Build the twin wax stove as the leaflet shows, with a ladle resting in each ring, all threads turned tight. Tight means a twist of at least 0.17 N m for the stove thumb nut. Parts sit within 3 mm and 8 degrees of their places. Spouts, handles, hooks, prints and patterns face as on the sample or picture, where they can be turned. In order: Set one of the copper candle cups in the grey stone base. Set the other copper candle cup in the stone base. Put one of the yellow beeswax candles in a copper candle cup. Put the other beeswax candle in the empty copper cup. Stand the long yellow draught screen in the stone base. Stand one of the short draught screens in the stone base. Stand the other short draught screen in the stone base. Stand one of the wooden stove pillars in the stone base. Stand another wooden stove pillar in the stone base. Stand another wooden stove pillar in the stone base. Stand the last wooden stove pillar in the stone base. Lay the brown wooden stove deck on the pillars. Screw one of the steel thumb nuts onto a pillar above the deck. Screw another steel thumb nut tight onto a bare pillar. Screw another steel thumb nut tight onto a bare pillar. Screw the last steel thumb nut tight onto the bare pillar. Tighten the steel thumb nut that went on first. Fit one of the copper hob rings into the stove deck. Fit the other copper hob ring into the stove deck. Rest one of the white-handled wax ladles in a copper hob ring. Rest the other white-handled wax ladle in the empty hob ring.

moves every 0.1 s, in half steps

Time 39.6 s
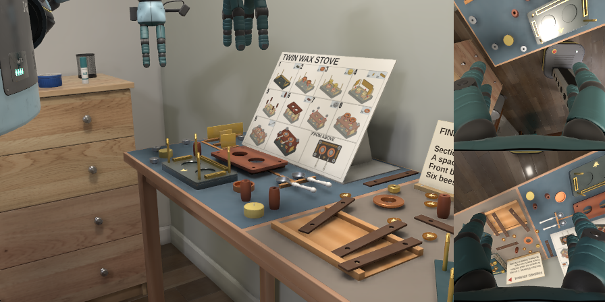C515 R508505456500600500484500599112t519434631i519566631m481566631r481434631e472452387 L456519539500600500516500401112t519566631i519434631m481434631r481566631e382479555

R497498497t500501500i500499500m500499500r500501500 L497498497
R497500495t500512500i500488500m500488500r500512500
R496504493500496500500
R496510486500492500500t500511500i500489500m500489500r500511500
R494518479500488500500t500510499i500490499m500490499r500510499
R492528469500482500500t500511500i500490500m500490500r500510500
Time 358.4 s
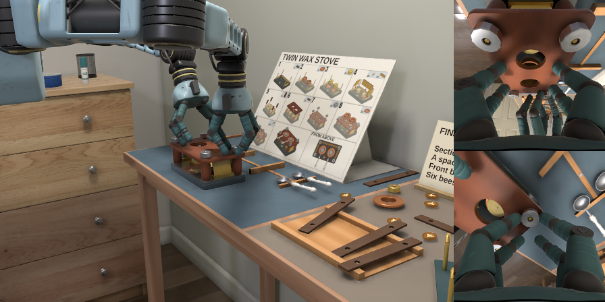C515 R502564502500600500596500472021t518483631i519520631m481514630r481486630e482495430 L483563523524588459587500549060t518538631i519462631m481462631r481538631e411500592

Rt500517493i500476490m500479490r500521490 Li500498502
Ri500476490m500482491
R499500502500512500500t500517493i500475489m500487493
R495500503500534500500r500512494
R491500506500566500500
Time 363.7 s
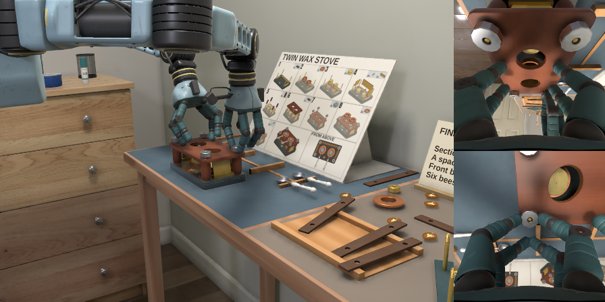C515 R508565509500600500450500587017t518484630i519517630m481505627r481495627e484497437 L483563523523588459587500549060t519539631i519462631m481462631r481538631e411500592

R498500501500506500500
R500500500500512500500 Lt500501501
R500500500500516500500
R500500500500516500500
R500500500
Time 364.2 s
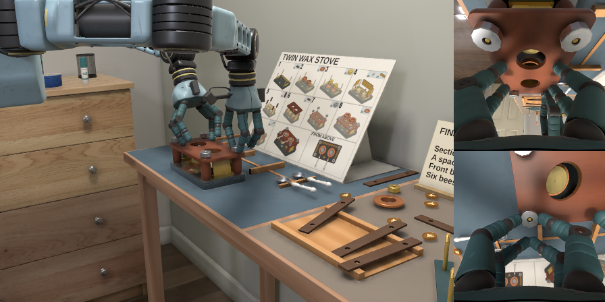C515 R508565508500600500456500590017t518484630i519517630m481505627r481495627e484497437 L483563523523588459587500550060t518539631i519462631m481462631r481538631e411500592

hold
Li500501502
Lt501500501
hold
Lt501500500i500500501
hold
Rt501531482i499458470
Ri499458470
R499500502500502500500i499458470
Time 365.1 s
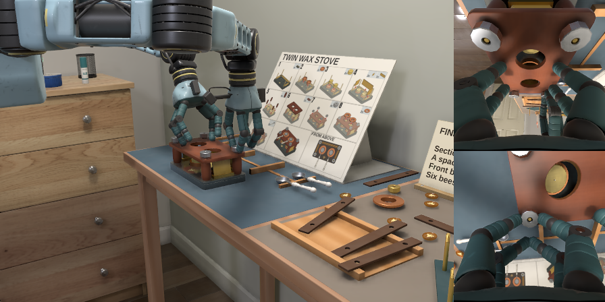C515 R508565508500600500459500591017t518484630i519517630m481505627r481495627e484497437 L483563523523588459587500549060t519538631i519462631m481462631r481538631e411500592

R500500500500506500500i499458470
R500500500500512500500i499458470
R500500500501516502500i499458470
R500500500501518502500i499458470
R500500500i498458470 Lt501500501
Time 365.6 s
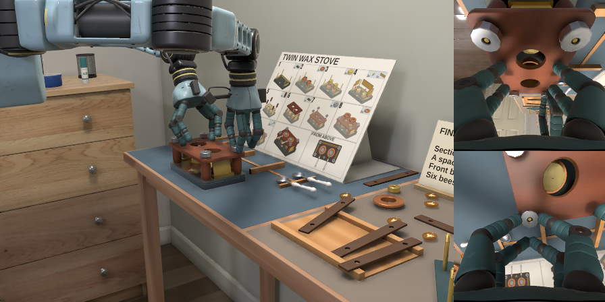C515 R508565508500600500466500594017t518484630i519517630m481505627r481495627e484497437 L483563523523588459587500549060t519538631i519462631m481462631r481538631e411500592

Ri498458470
Ri498458470
Ri498458470
Ri498458470
Ri498458470 Lt500499501
Ri498458470 Li500501502
Ri498458470
Ri498458470
Ri498458470
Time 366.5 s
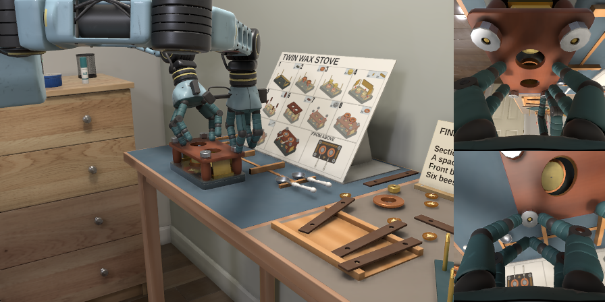C515 R508565508500600500469500595017t518484630i519517630m481505627r481495627e484497437 L483563523523588459587500549060t518538632i519462631m481462631r481538631e411500592

R501500502500506500500i498458470 Lt501500500
R500500500500512500500i498458470
R500500500500516500500i498458470 Li500502501
R500500500500516500500i498458470
R500500500500514500500i498458470
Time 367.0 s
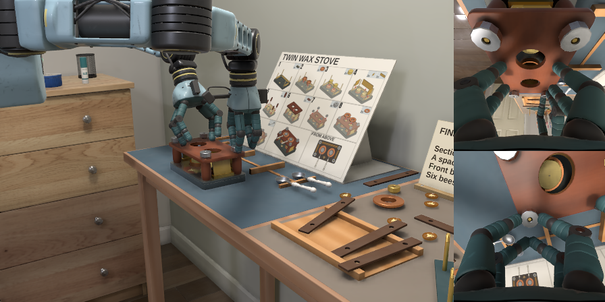C515 R508565507500600500476500597017t518484630i519517630m481505627r481495627e484497436 L483563523523588459587500549060t519538631i519462631m481462631r481538631e411500592

Ri498458470
Ri498458470
Ri498458469 Lt500499500
Ri498458469
Ri498458469 Li500501501
R500500500500502500500i498458470
R500500500500508500500i498458470
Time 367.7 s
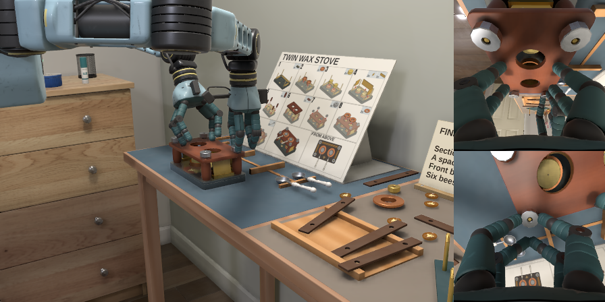C515 R508565507500600500480500598017t518484630i519517630m481505627r481495627e484497436 L483563523523588459587501549060t518538631i519462631m481462631r481538631e411501592

R500500500500514500500i497458470e500494500
R499500498500518500500i497458469 Li500502501
R499500498500516500500i497458470
Ri497458470
R500500500500506500500i497458469
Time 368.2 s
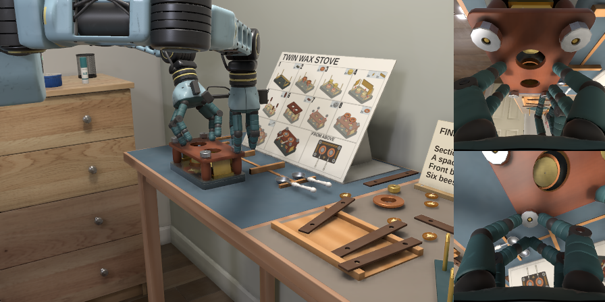C515 R508565507500600500489500599017t517484630i519517630m481505627r481495627e484496436 L483563523523588459587500549060t518538631i519462631m481462631r481538631e411500592

Ri497457469
R501500502i497458469
Ri497458469
Ri497458469 Lt501498501
Rt501529484i498459472m500471478r500529478
Rt501515494i498478490m500485491r500515491
Rt500499500i500501500m500501500r500499500
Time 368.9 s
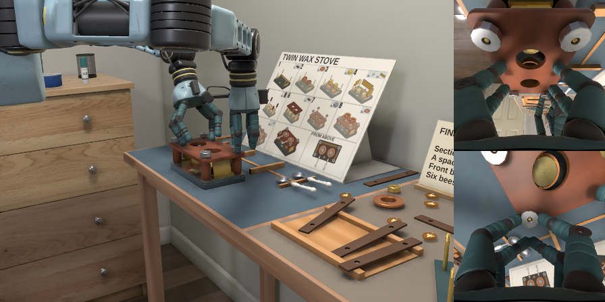C515 R508565507500600500490500599018t517484631i519518630m481505627r481495627e484496436 L483563523523588459587500549060t519538631i519462631m481462631r481538631e411500592

Rt500498500i500502500m500502500r500498500
Rt500496500i500504500m500504500r500496500 Li500502501
Rt501495500i500507500m500510502r500490502
Rt501494500i500507500m500512503r500487503
Rt501496500i500502500m500512503r500488503
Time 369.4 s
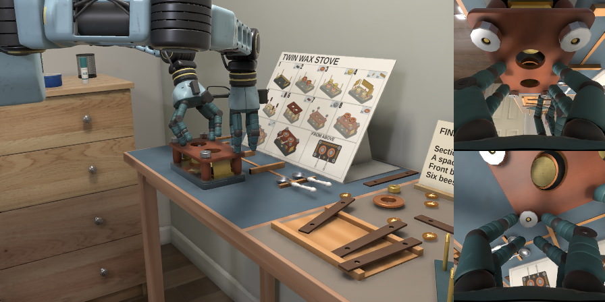C515 R508565507500600500490500599032t518476631i519525631m481516629r481484629e484496436 L483563523524588459587500549060t519538631i519462631m481462631r481538631e411500592

Rt501499500m500509502r500491502
R500490500 L499520498
R500474500t500499500i500501500m500505501r500495501 L499514498t501500501i500501501m500499500r500502500
R500454494500486500500t500488500i500513501m500515501r500485501 L499508498500500500500t501503501i500498501m500496500r500504500
R498442486500466500500 L499500498t501501500i500500501m500499500r500501500
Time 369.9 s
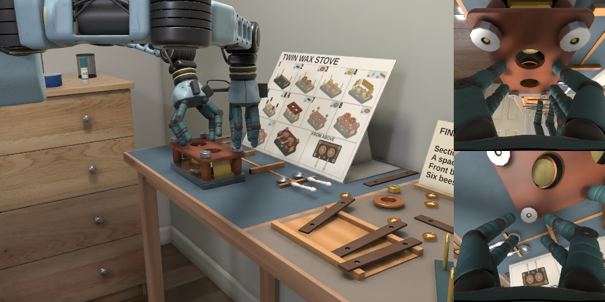C515 R509560507500600500486500599042t519470631i519529631m481528631r481472631e484495435 L483563523523588459587500549060t519538632i519461631m481461631r481540631e411500592

R497452474500444500500t500490500i500511500m500512500r500488500 L499488498t501515500i500486501m500487500r500512500
R493472467500428500500r500494500 L498474499t501531498i500471499m500477500r500523500
R492494461498420501500 L496458501503508497500t500530498i500469498m500475500r500525500
R490502461500416500500 L491450506513522493500t499517498i500481498m500482499
R490506461500416500500 L488454511521536486500t499503500i500494499
